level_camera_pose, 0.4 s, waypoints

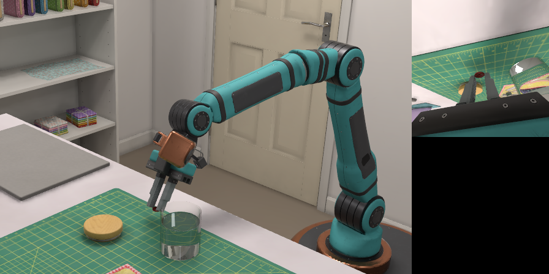R -90 731 1314, -33 85 -41, 78 0 -62, 20. Camera 783, 1 39 92, 100 -4 0
R478683579467585459578500438020

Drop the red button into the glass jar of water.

R484661565467585458578500437015
